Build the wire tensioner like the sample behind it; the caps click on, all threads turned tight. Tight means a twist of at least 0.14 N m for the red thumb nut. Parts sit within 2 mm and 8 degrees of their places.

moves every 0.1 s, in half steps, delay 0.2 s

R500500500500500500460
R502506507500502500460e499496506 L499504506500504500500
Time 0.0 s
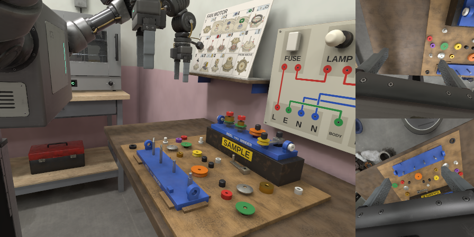C515 R485506380500600500471500596110e492432317 L508521475500600500529500404110e456443507

R504514516500506500460e496490516 L497510514500508500500e492498508
R509526531500514500460e504496532 L493516527500516500500e486492513
R513538545500522500460 L488522538500526500500e482496522
R519548554500530500460 L486530546500536500500e484506531
R523556562500536500471 L487536552500544500500e483512535
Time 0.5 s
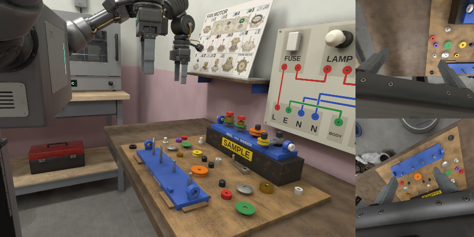C515 R487510385500600500479500598072e493431321 L507523479500600500519500402110e454443508

R523558564500542500500 L489540553500548500500
R523558564500544500500 L487540552500550500500
R521556563502546499500 L486538548500544500500
R520556561502548499500 L488534540500536500500
R520556559500548498500 L493528529500526500500
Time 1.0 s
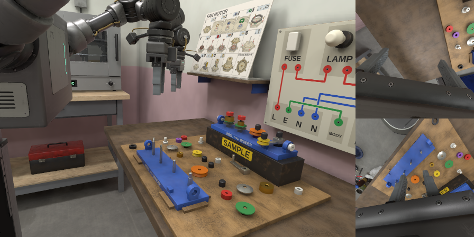C515 R493526402500600499515501599036e502439340 L504533493500600500477500403110e450446517

R522554559500548498500 L496522517500516500500
R522554559500550500500 L498514508
R520554559502548500500 L500506502500502500500
R520556559502548499500
R522556559500548498500
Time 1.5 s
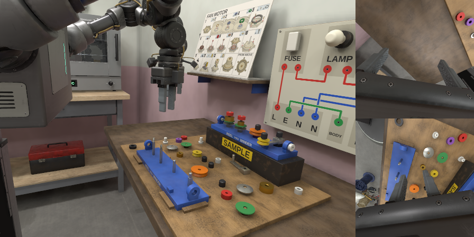C515 R498541418499600499558501581036e507451359 L502540499500600500460500408110e448450522

R521556561500548500500 L498498500
R521558561500546498500
R521560561500544498500
R521560563502542499500
R521556557502536500500
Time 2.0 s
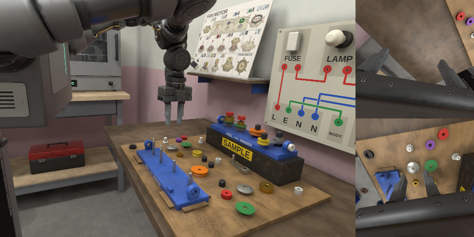C515 R504557435500600499587500548036e508465375 L502540499500600500460500408110e448450523

R518552550502530500500
R513542538500522498500
R508530525500514498500
R505516512
hold
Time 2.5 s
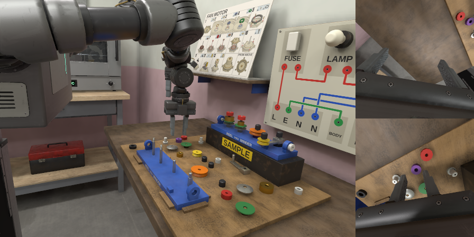C515 R508571448500600499598500522036e504479390 L502540499500600500460500408110e448450522

R500500500
hold
L500500500
R500502502
R501508502
R502512500
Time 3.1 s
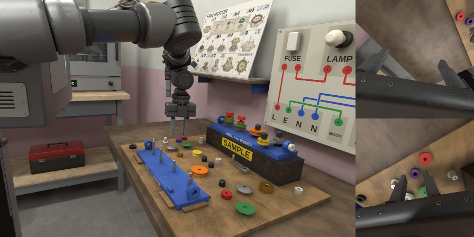C515 R509572449500600500598500521036e503481392 L502540498500600500460500408110e448450522

R500514500
R500514500
R500512500500502500465
hold
R498504500500500500500
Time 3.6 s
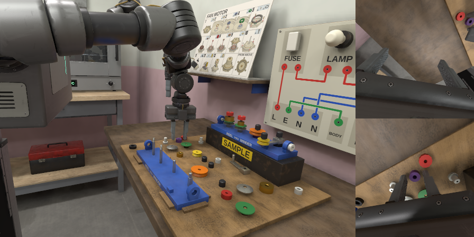C515 R509575449500600500598500521036e503483392 L502540498500600500460500408110e448450522

hold
hold
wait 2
R499494496
R498480491
R499466473
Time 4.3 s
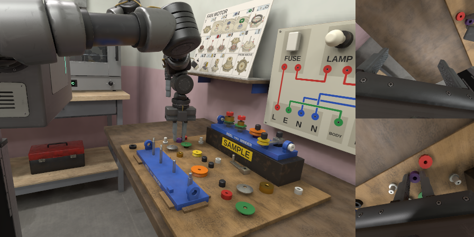C515 R509576449500600500598500520023e503484392 L502540498500600500460500408110e448450522

R497458448
R496460420e534458422
R496466402
R494474393
R493478391
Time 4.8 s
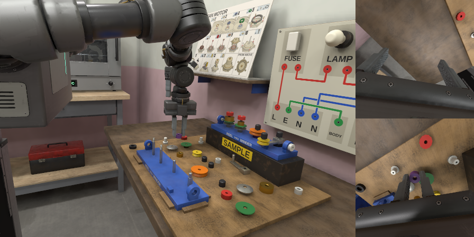C515 R508568439501600500598499520023e508476381 L502540499500600500460500408110e448450522

R493484391
R495486391
R493490391
R493494389
R494498395e500490403
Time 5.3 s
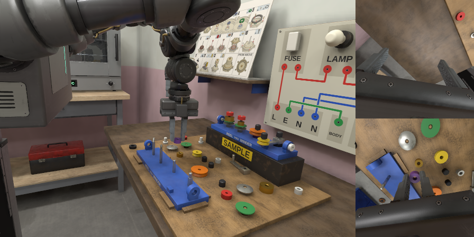C515 R507562410501600500598499520023e516471353 L502540499500600500460500408110e448450523

R494500410
R496502433
R497508456
R498506477
hold
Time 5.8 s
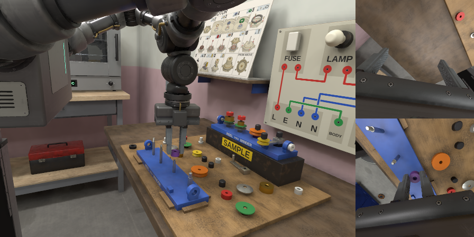C515 R505561384500600500598500520023e516469329 L502540498500600500460500408110e448450523

R500500500
hold
R500500500
R500502500
hold
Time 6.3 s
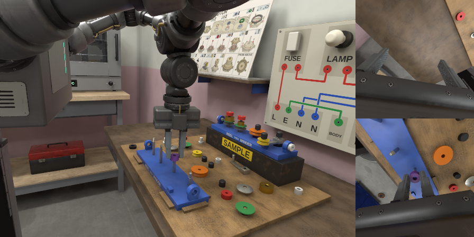C515 R505562381500600500598500520023e516470326 L502540498500600500460500408110e448450523

R500506502
R500512502
R500522500
R500530500
R500530500
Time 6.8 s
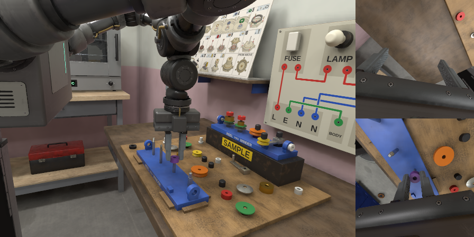C515 R505564382500600500598500520023e516471327 L502540498500600500460500408110e448450523

R500528500
R500522500
R500516500
R500508500
hold
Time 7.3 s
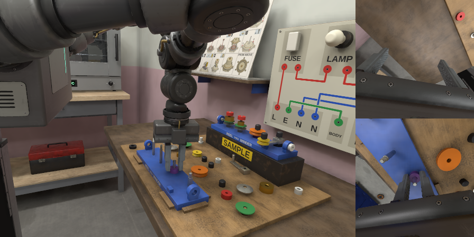C515 R505572381500600500598500520023e518477328 L502540498500600500460500408110e448450523

hold
R500504500500500500510
R500502500
hold
R500498500
R498494500
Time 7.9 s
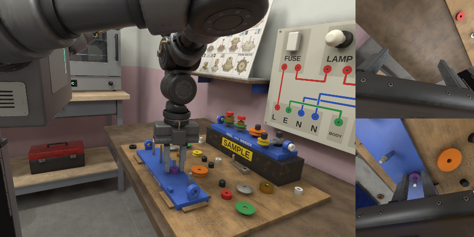C515 R505572381500600500598500520033e518478328 L502540498500600500460500408110e448450523

R500480500
R502466500500500500526
R513446505e489454495
R530436512e483436502
R558460525e488450515
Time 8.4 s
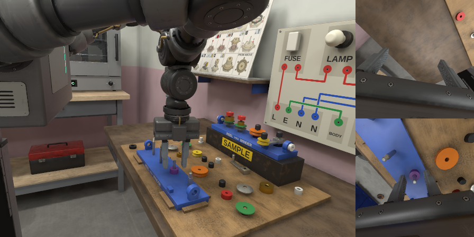C515 R505569382500600500598500520039e517475327 L502540498500600500460500408110e448450523

R576500532e501488529
R569536528
R549558519
R523556508
R508538502e508536500
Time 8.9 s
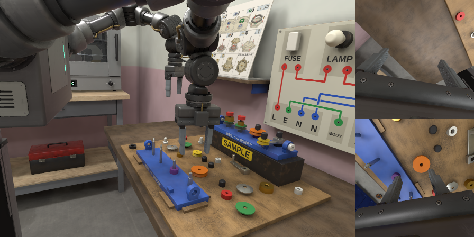C515 R520563388500600500598500520059e516468332 L502540499500600500460500408110e448450523

R500518500
R498506500
hold
hold
R500508500
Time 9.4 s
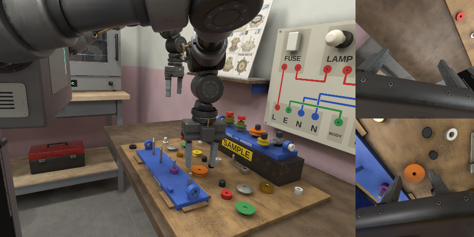C515 R523572389500600500598500520059e518476334 L502540498500600500460500408110e448450522

R500514500502500500500
R498516500
R500514500
R500510500
R500508500500500500460
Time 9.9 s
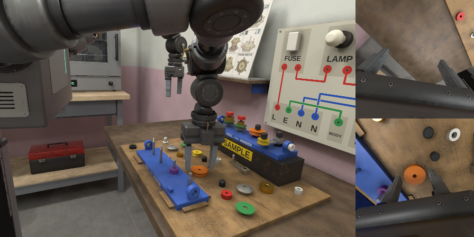C515 R523574389500600501598500520059e518478334 L502540498500600500460500408110e448450522

R500506500500500500460
R500504500500500500460
R498500500500500500460
R498500500500500500490
R500500500500500500490
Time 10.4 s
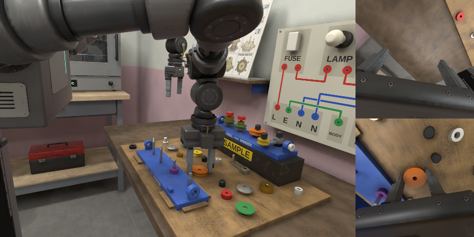C515 R523576389500600501598500520047e519479334 L502540498500600500460500408110e448450522

R500498500500500500490
R500486500
R498468500
R489448495
R478432490
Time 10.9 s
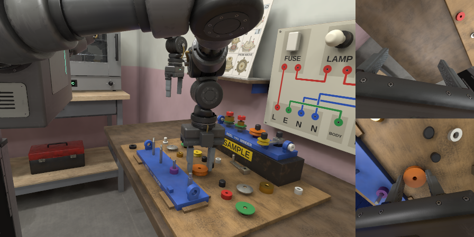C515 R523574389500600501598500520046e518478334 L502540498500600500460500408110e448450522

R457430481
R439440474
R433472471
R439502474
R459520483
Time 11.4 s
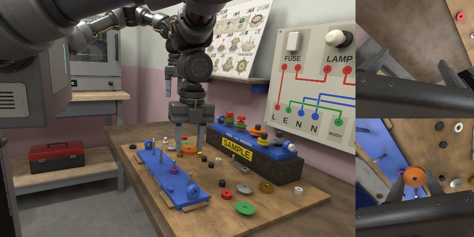C515 R513558384501600501598499520046e515467328 L502540498500600500460500408110e448450522

R481524493e503508503
R494518499e503506505
hold
hold
R500498500
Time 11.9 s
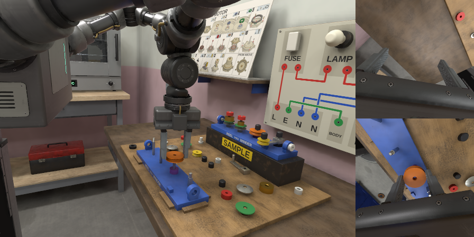C515 R505563381500600500598500520046e515469326 L502540498500600500460500408110e448450522

hold
R500502500
R500504502
R500506502
R500510500
R500516500
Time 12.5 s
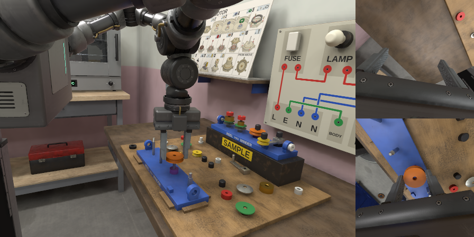C515 R505563381500600501598500520046e516469326 L502540498500600500460500408110e448450522

R500522500
R500522500
R500518500
R500512500
R500506500
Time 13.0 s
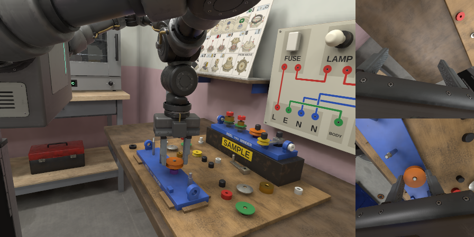C515 R505568381500600501598500520046e517473327 L502540498500600500460500408110e448450522

R500502500
hold
hold
R500500500500500500510
R500498500
hold
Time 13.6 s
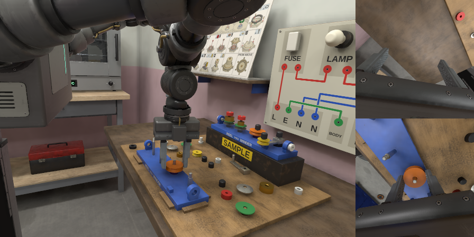C515 R505569381500600501598500520046e517474327 L502540498500600500460500408110e448450522

R500494500
R500484500
R501470502
R514458510
R530452520498500500472
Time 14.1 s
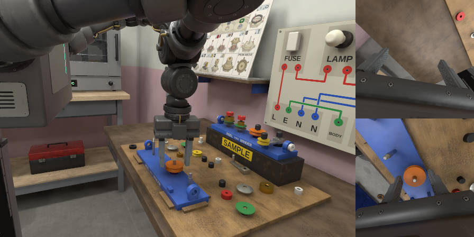C515 R506568381500600501598500520056e517473327 L502540498500600500460500408110e448450522

R555470535
R575496546e504498540
R580522549e508514548
R576536548e510524550
R564542539
